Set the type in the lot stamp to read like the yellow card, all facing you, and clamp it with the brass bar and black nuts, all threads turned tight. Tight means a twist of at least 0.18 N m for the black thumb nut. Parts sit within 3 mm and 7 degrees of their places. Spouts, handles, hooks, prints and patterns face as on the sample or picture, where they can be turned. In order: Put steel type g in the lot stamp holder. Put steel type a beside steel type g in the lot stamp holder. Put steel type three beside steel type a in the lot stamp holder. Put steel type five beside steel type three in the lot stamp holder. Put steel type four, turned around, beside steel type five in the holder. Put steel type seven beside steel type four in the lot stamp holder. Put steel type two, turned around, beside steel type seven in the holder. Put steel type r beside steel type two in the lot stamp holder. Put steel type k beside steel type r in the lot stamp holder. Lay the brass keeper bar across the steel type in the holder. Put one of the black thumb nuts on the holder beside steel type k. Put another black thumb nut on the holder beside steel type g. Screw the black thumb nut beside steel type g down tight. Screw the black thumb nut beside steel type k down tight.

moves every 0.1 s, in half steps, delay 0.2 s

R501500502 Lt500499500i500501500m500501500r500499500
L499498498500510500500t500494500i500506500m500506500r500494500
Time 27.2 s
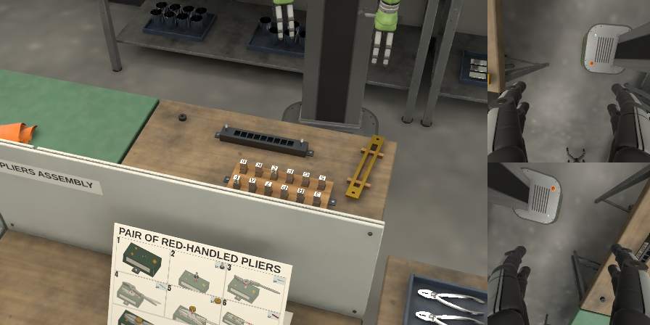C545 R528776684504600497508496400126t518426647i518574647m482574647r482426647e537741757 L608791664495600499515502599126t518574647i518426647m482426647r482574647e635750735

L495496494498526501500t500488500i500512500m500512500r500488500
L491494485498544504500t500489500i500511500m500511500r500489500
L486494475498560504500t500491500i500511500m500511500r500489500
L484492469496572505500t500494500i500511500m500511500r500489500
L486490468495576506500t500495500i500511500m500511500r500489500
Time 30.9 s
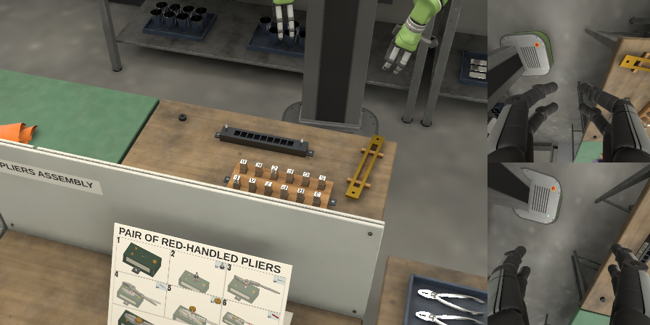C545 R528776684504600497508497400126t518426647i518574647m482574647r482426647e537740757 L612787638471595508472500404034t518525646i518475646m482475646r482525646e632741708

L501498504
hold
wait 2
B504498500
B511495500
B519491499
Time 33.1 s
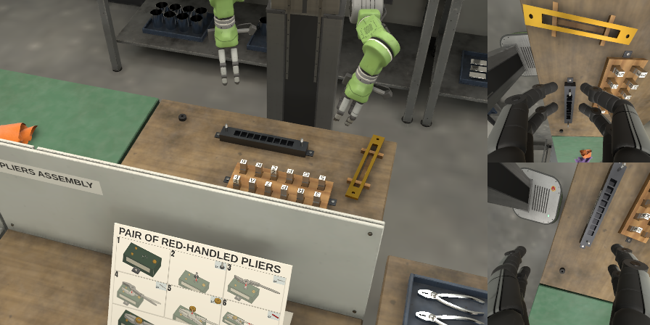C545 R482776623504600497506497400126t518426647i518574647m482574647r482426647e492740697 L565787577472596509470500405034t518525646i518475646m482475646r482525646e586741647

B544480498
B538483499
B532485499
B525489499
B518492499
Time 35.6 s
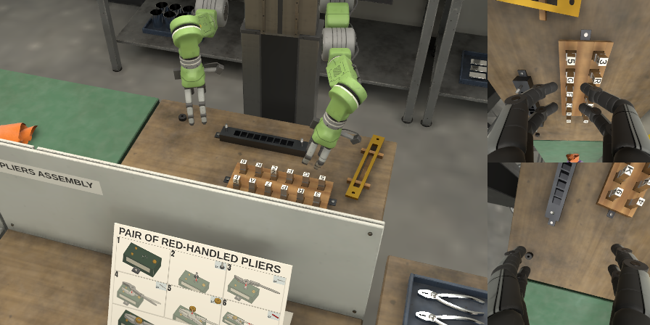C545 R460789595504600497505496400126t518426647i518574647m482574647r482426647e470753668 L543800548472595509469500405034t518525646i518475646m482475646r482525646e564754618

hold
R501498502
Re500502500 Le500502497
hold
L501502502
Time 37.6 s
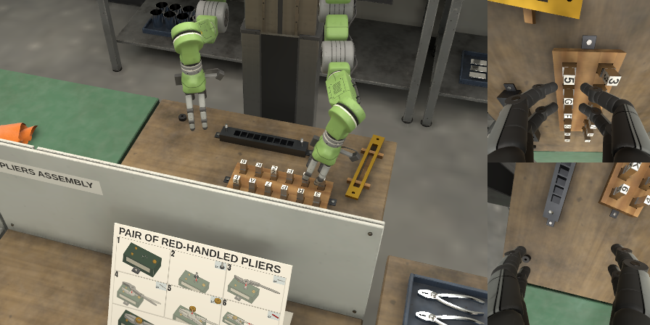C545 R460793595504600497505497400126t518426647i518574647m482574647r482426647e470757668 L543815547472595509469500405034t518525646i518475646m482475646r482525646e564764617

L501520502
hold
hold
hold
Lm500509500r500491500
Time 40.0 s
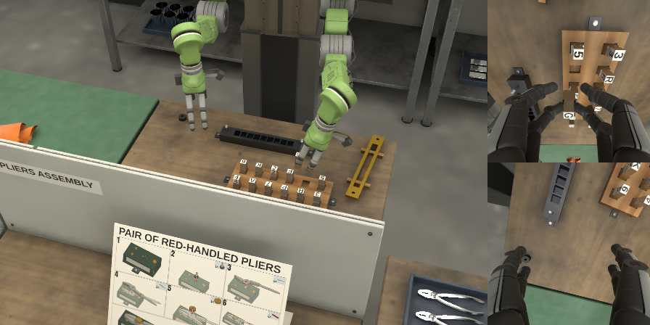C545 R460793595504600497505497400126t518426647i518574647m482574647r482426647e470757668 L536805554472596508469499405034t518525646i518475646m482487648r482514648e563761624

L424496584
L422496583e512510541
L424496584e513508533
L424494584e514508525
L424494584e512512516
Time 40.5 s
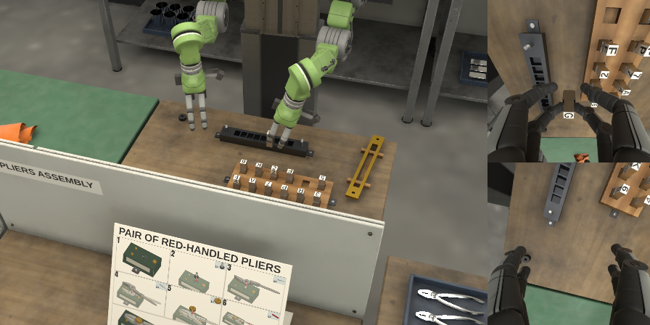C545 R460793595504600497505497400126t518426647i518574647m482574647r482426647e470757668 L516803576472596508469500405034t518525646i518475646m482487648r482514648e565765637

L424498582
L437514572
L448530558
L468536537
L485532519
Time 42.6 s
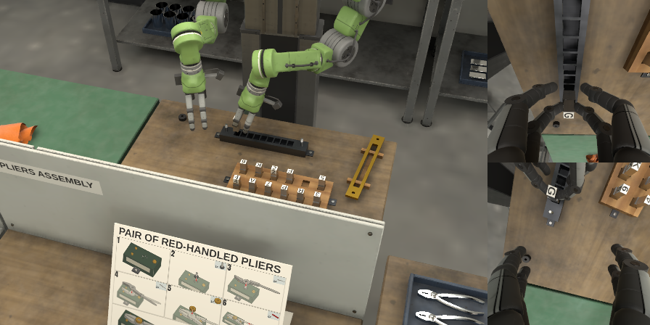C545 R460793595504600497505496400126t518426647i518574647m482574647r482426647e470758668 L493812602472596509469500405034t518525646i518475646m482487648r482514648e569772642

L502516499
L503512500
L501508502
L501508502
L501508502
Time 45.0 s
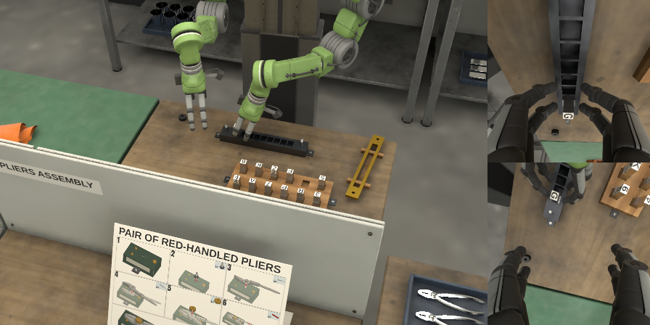C545 R460793595504600497505496400126t518426647i518574647m482574647r482426647e470758668 L493820601471595511469502405034t518525646i518475646m482476647r482525647e570775642

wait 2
L500478497
L501458489
L507450464
L514454436
L517470414
L520490401
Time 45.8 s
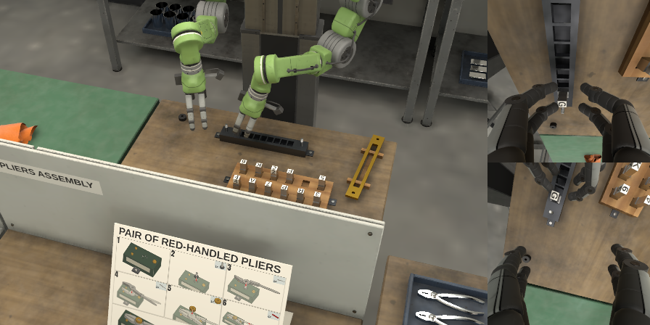C545 R460793595504600497505496400126t518426647i518574647m482574647r482426647e470758668 L494812596471595511469502405034t518525646i518475646m482476646r482525647e567773641

L520498396498500501500
L522498394
L522500397
L522500397
L520500396
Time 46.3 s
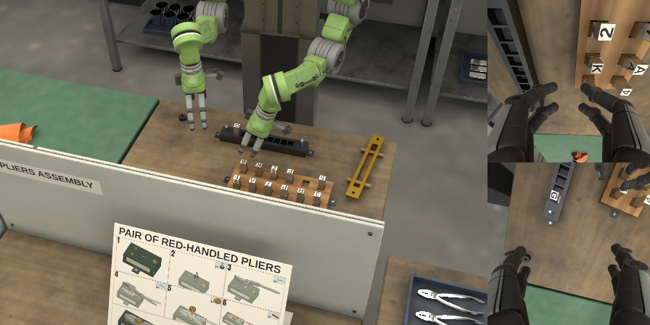C545 R459793595504600497505496400126t518426647i518574647m482574647r482426647e470758668 L499810567470595512469502405034t518525646i518475646m482476646r482525647e556769624

L518504400496500501500
L518524418
L513544442
L505548471498498501500
L501540492
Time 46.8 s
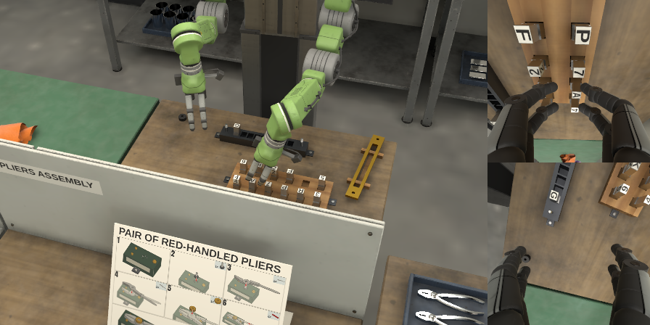C545 R459793595504600497505496400126t518426647i518574647m482574647r482426647e470758668 L504813545470595511468501405034t518525646i518475646m482476646r482525647e552766609

L501524502
hold
L500500503
hold
hold
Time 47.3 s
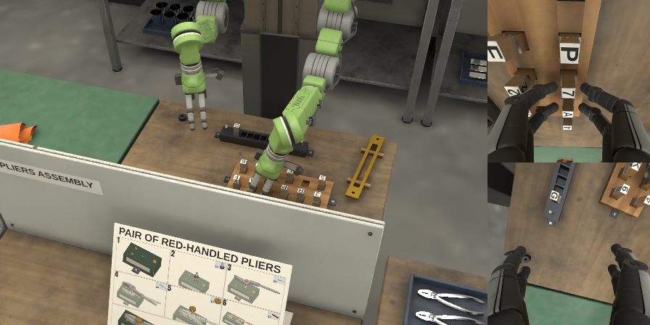C545 R460793595504600497505496400126t518426647i518574647m482574647r482426647e470758668 L504820542469595510469500405034t518525646i518475646m482476646r482525647e552768606

hold
Lm500510501r500489500
hold
Lm500511500r500489500
hold
Lm500507499r500494499
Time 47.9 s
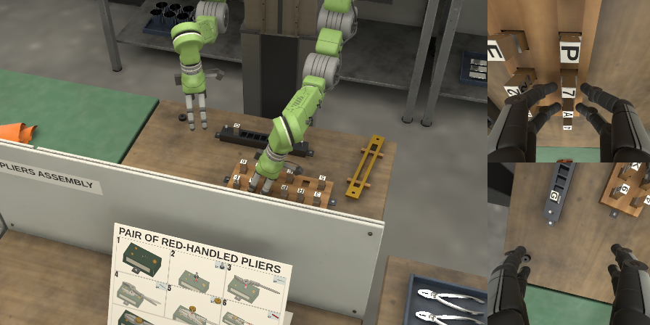C545 R460793595504600497505497400126t518426647i518574647m482574647r482426647e470758668 L504821542469595510469500405034t518525646i518475646m482482647r482517647e552768607

Lm500510497r500492498
Lm500513495r500489496
Lm500516494r500487495
Lm500518492r500484493
Lm500518492r500482492
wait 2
L501472502
L501444507
L498430530
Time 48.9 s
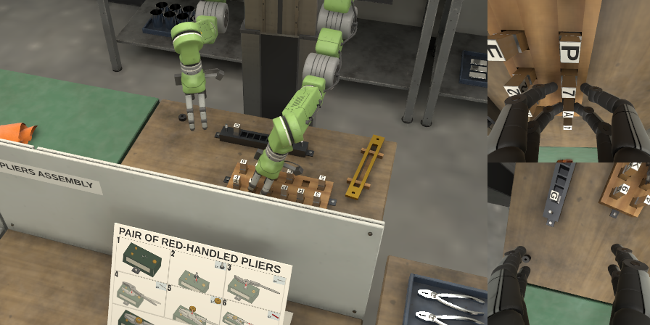C545 R460793595504600497505497400126t518426647i518574647m482574647r482426647e470758668 L504819542469595510469500405034t518525646i518475646m482486647r482514647e552768607

L494436558
L491454583e512494559
L490478599
L491492606
L491496606
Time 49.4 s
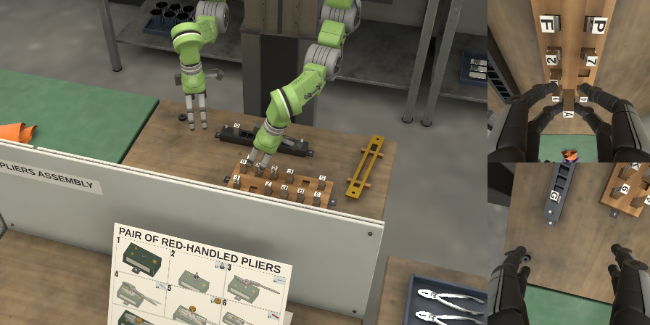C545 R459793595504600497505497400126t518426647i518574647m482574647r482426647e470758668 L503806555469595509470499405034t518525646i518475646m482486647r482514647e554766614

L490496604
L490496604
L488496605
L488498603
L492508587
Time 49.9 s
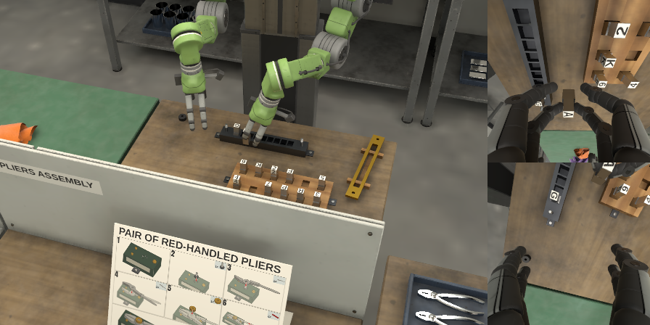C545 R459793595504600497505497400126t518426647i518574647m482574647r482426647e470758668 L500805582469595509470499405034t518525646i518475646m482486647r482514647e562769634

L493520566
L495526539
L497526520
L499520508
L498514504
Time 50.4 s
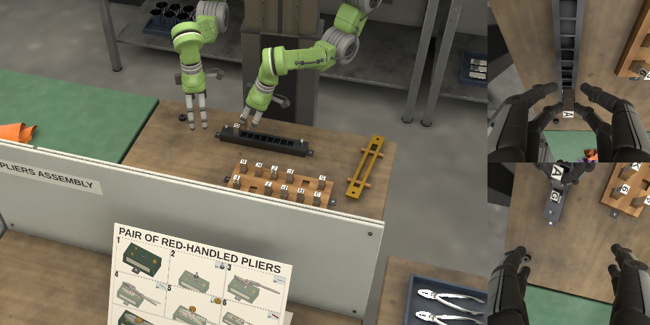C545 R460793595504600497505496400126t518426647i518574647m482574647r482426647e470758668 L498809599470595510469500405034t518525646i518475646m482486647r482514647e570771644

L500510503
L501506502
L501502502
hold
hold
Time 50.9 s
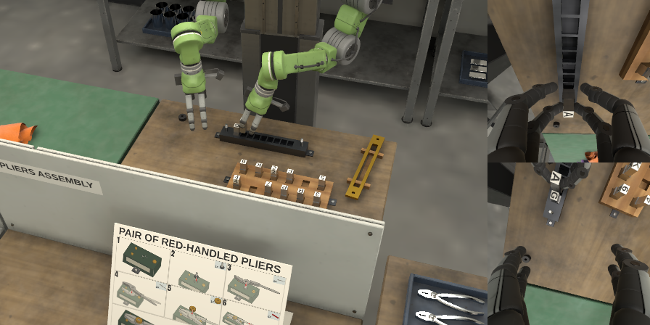C545 R460793595504600497505496400126t518426647i518574647m482574647r482426647e470758668 L498812600469595510469500405034t518525646i518475646m482486647r482514647e571773644

L501506502500500503500
L501514502501500504500
L501516502
L501512502
L501510502
L500506500
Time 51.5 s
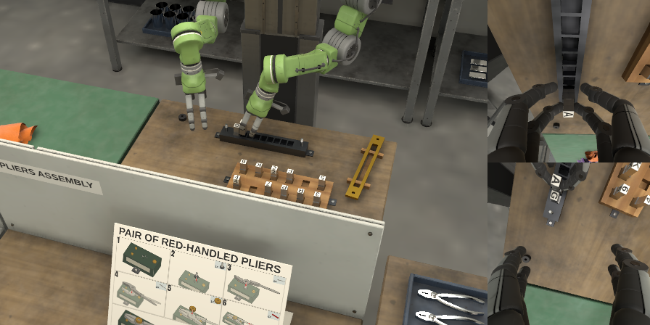C545 R460793595504600497505496400126t518426647i518574647m482574647r482426647e470758668 L498815600468594511469500405034t518525646i518475646m482486647r482514647e572774645

L500506500
L500508500
L501510502
L501510502
L501512502
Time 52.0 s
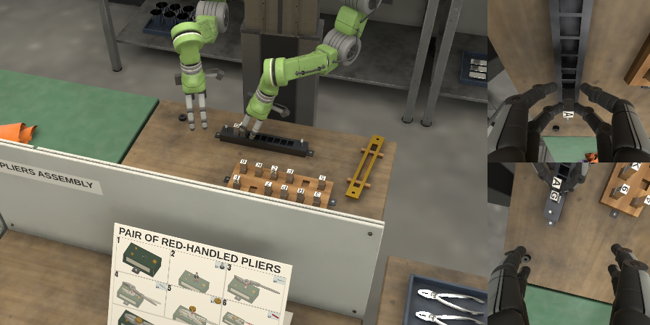C545 R460793595504600497505496400126t518426647i518574647m482574647r482426647e470758668 L498818600468594510469500405034t518525646i518475646m482486647r482514647e572774645

L500512500
hold
hold
L501500502
hold
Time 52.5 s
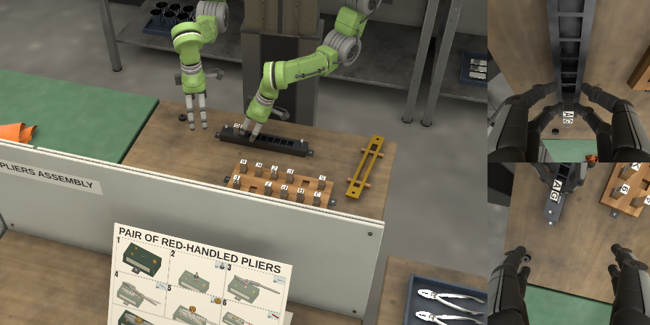C545 R460793595504600497505496400126t518426647i518574647m482574647r482426647e470758668 L498820600468594510469500405034t518525646i518475646m482486647r482514647e572775646

Lm500490500r500510500
Lm500490499r500510499
Lm500491499
Lm500491500r500509500
Lm500496500r500504500
Lm500499500r500501500
Lm500501500
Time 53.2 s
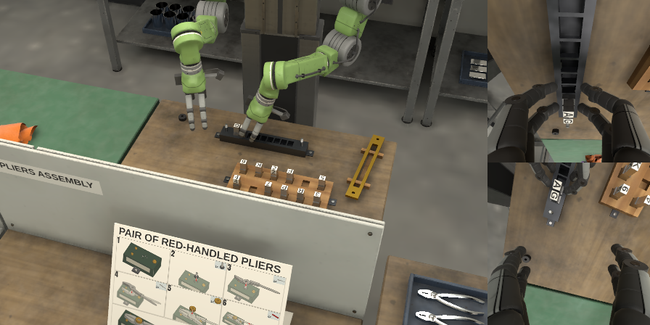C545 R460793595504600497505496400126t518426647i518574647m482574647r482426647e470758668 L498820600468594510469500405034t518525646i518475646m482476646r482524647e573775646

hold
Lr500499500
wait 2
L505478496
L510458487
L528456461
L547468436
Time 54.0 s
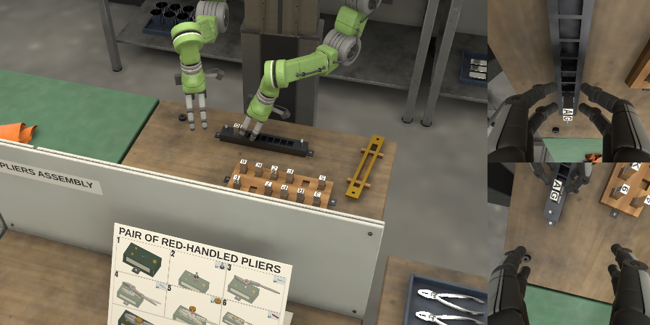C545 R460793595504600497505496400126t518426647i518574647m482574647r482426647e470758668 L499816599467594510469500405034t518525646i518475646m482475647r482525647e572774646

L560482418500500497500
L565490411
L566494409
L567496410
L567496410498500497500
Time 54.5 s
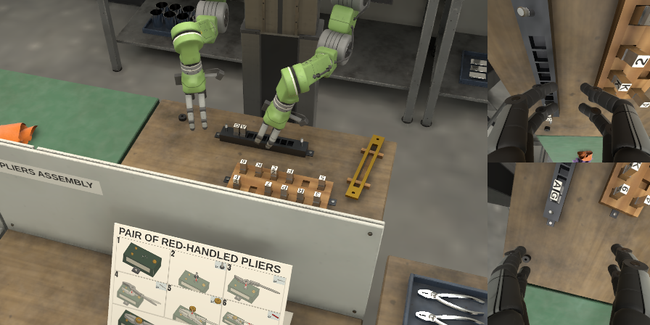C545 R460793595504600497505496400126t518426647i518574647m482574647r482426647e470758668 L513811578468594511469501405034t518525646i518475646m482475647r482525647e565771639

L565494411
Re500502500 L566494409e493474432
L566496409
L566494409
L567496410
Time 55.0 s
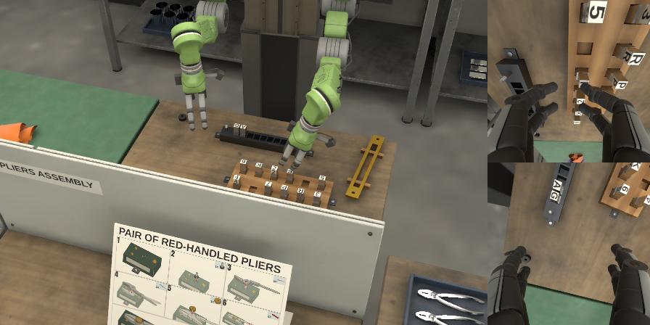C545 R460793595504600497505496400126t518426647i518574647m482574647r482426647e470758668 L529810556468594511469501405034t518525646i518475646m482475647r482525647e563767626

L567496410498500497500
L564502413
L552522430
L538546448
L522552473
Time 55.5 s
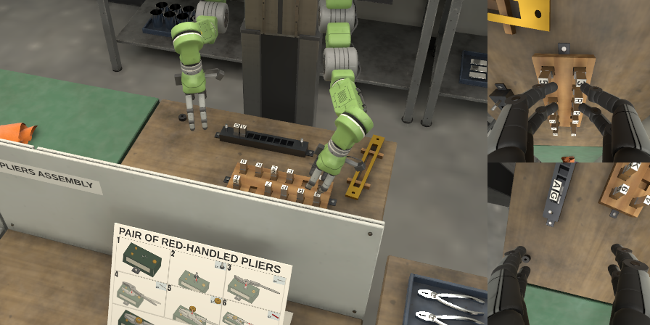C545 R460793595504600497505496400126t518426647i518574647m482574647r482426647e470758668 L546810532469595511469501405034t518525646i518475646m482475647r482525647e565761604

L508542491
L498526501
hold
hold
hold
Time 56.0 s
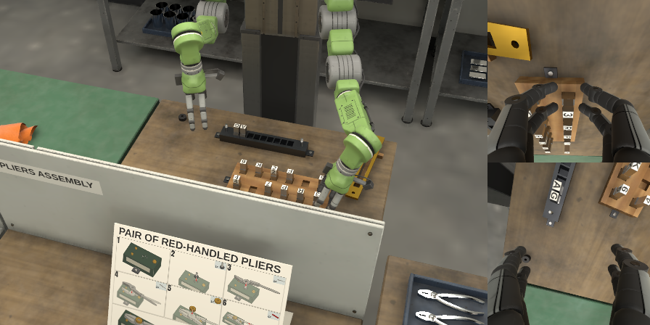C545 R460793595504600497505496400126t518426647i518574647m482574647r482426647e470758668 L550821527470595510469500405034t518525646i518475646m482475647r482525647e567762598

Lm500509500r500492500
Lm500511501r500489501
Lm500511500r500489500
Lm500507500r500492500
Lm500507499r500495499
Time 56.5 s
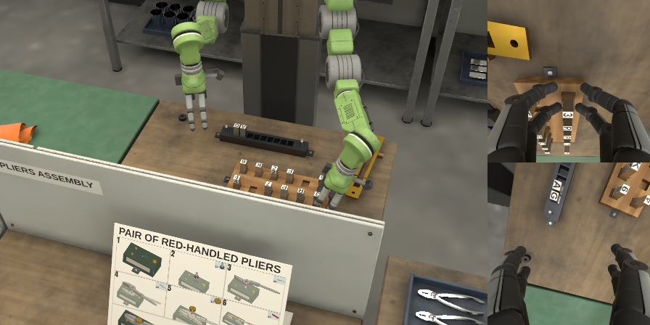C545 R460793595504600497505497400126t518426647i518574647m482574647r482426647e470758668 L550821527470595510469500405034t518525646i518475646m482483647r482517647e566763598

Lm500510497r500493498
Lm500513496r500490497
Lm500515494r500487495
Lm500517493r500484494
Lm500518492r500482492
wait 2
L500470503
L498440507
L484424525
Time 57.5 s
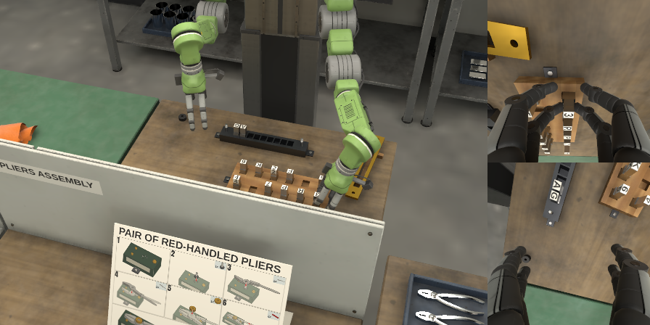C545 R460793595504600497505497400126t518426647i518574647m482574647r482426647e470758668 L550821527470595510469500405034t518525646i518475646m482487647r482514647e566763598

L468428550500500500500
L452452572
L443478587
L438492593
L440496592
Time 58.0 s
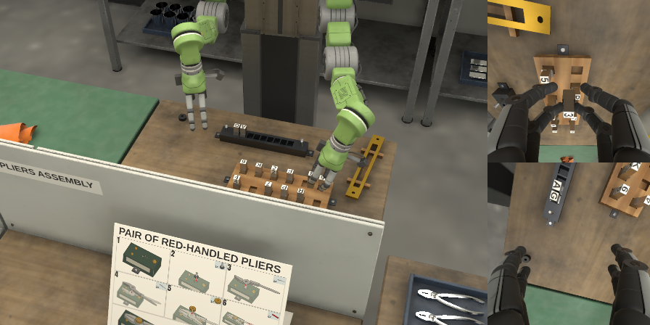C545 R460793595504600497505497400126t518426647i518574647m482574647r482426647e470758668 L544806536470595509469499405034t518525646i518475646m482487648r482514647e565760606

L440498592
L440496592
L440496592
L440496592
L438496593
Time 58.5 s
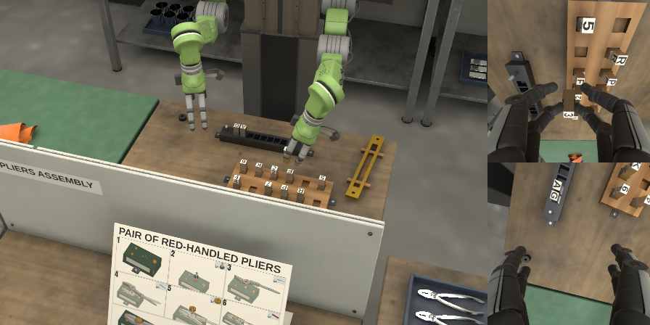C545 R460793595504600497505497400126t518426647i518574647m482574647r482426647e470758668 L527804562471595509469499405034t518525646i518475646m482487648r482514647e563765630

L438496593
L441498594
L441500591
L448510580
L459524565
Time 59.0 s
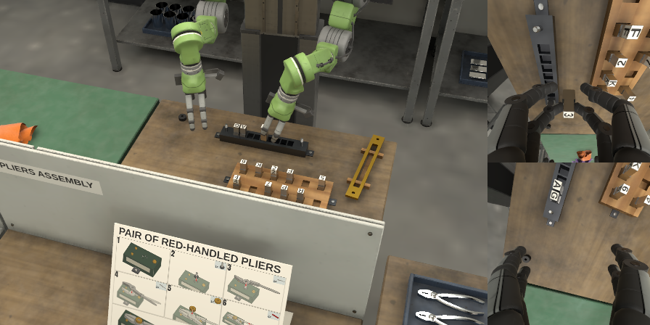C545 R460793595504600497505497400126t518426647i518574647m482574647r482426647e470758668 L513803584471595509469499405034t518525646i518475646m482487648r482514647e567768642

L475530542
L486530521
L495524509
L498518504
L500512503
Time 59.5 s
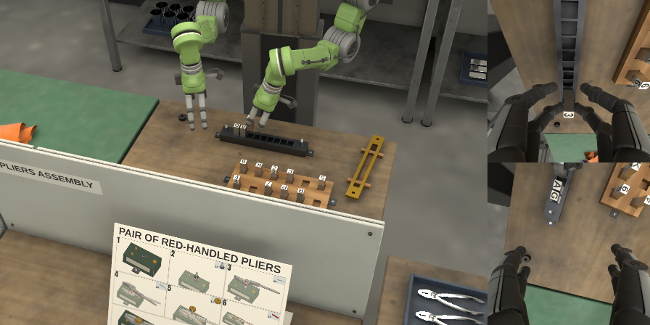C545 R460793595504600497505496400126t518426647i518574647m482574647r482426647e470758668 L503810598471595509469500405034t518525646i518475646m482487648r482514647e572773646

L501506502
L501502502
hold
hold
L501506502501500502500
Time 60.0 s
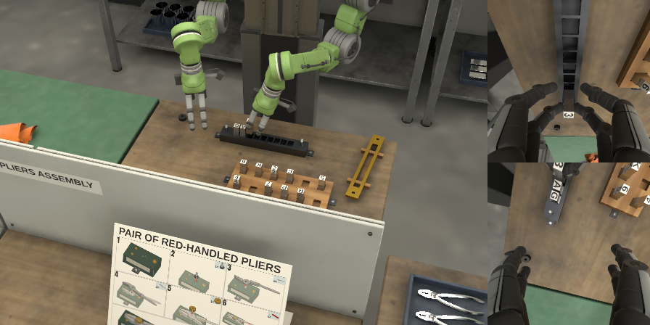C545 R460793595504600497505496400126t518426647i518574647m482574647r482426647e470758668 L503812598470595510469500405034t518525646i518475646m482487648r482514647e572773646

L501514502
L502516499501500502500
L502512499
L501510502
L501508502
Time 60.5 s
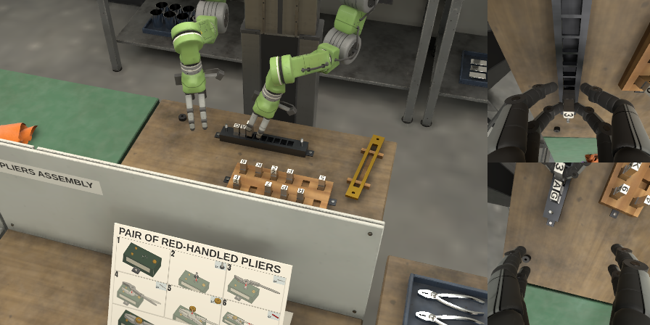C545 R460793595504600497505496400126t518426647i518574647m482574647r482426647e470758668 L503815598469595511469501405034t518525646i518475646m482487648r482514647e573774647

L501506502
L500506500
L500510500
L501512502
L501512502
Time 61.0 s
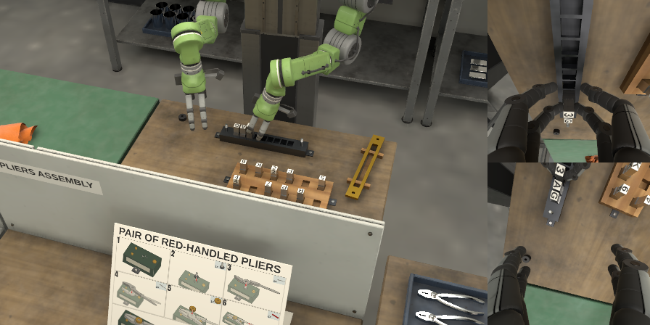C545 R460793595504600497505496400126t518426647i518574647m482574647r482426647e470758668 L503818598469595511469501405034t518525646i518475646m482487648r482514647e573775647

L501510502
L501506502
L501502502
hold
hold
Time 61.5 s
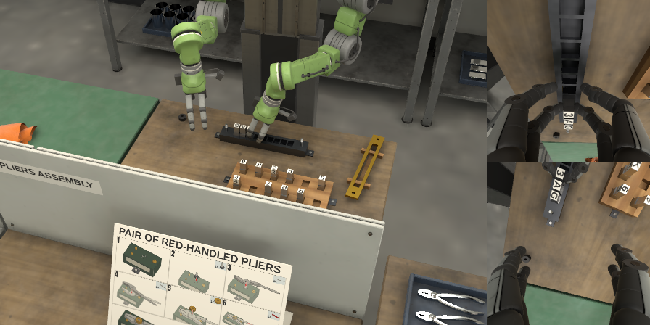C545 R460793595504600497505496400126t518426647i518574647m482574647r482426647e470758668 L503820598469595511469501405034t518525646i518475646m482487648r482514647e573775648

Lm500489500r500511500
Lm500491499r500510499
Lm500492498r500510499
Lm500492500r500507500
Lm500496500r500502500
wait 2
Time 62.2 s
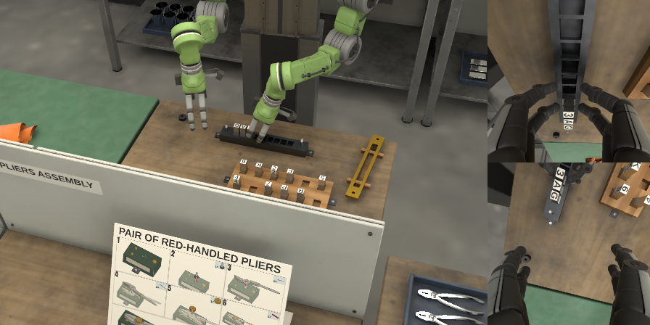C545 R460793595504600497505496400126t518426647i518574647m482574647r482426647e470758668 L503820598469595511469501405034t518525646i518475646m482476646r482525647e573775648

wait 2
L503480498
L511460489
L533456467499500498500
L553466444
L566480429
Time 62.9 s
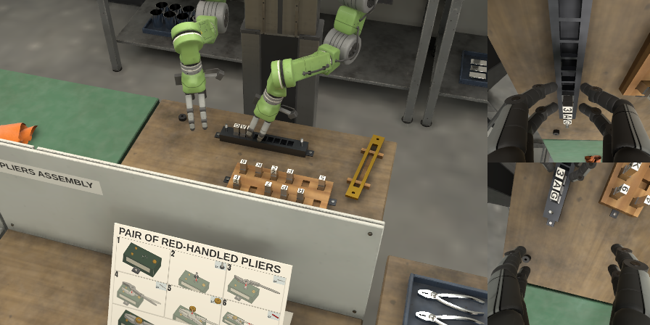C545 R460793595504600497505496400126t518426647i518574647m482574647r482426647e470758668 L505815596469595511469500405034t518525646i518475646m482475646r482525647e572774647

L574490422
L577494420499500498500
L576494418
L577494420498500497500
L577494420
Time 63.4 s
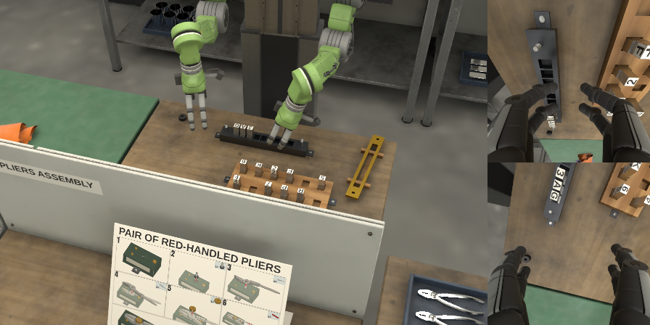C545 R460793595504600497505496400126t518426647i518574647m482574647r482426647e470758668 L521811579469595510469500405034t518525646i518475646m482475646r482525647e567771642

L577494420
L576494418
L576496418498500497500
L574502422
L561524438
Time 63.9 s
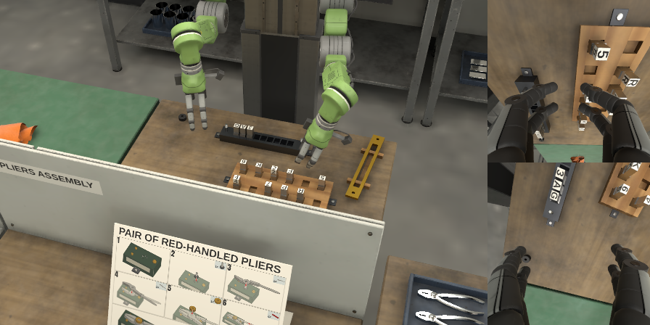C545 R460793595504600497505496400126t518426647i518574647m482574647r482426647e470758668 L541810558470595510469500405034t518525646i518475646m482475646r482525647e565766627

L544548456
L523552477498500497500
L508542494
L501524502
hold
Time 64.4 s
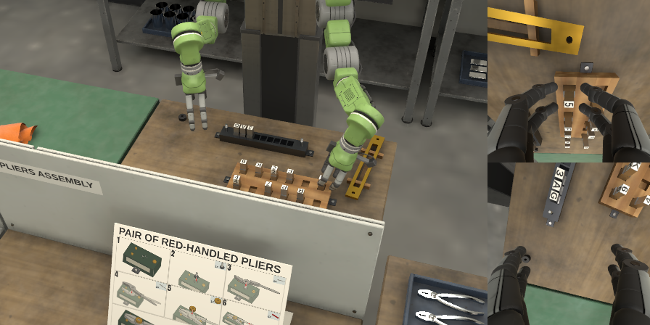C545 R460793595504600497505497400126t518426647i518574647m482574647r482426647e470758668 L555819543471595510469500405034t518525646i518475646m482475646r482525647e567767614

hold
hold
Lm500509500r500491500
Lm500510501r500490501
Lm500511500r500489500
